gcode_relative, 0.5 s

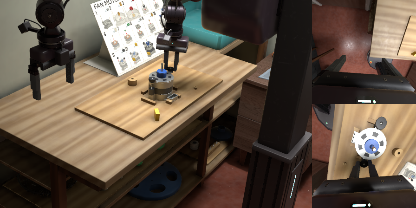R 437 -261 107, 0 0 -100, 92 40 0, 24. L 401 369 294, 0 0 -100, 0 -100 0, 110. Base. Camera -479 1218 953, 47 -72 -50, -82 -57 6

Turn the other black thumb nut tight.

T1 G91 G1 X0.1 Y0.7 Z0.0 A0.1 B-0.1 C-61.8 S0.4
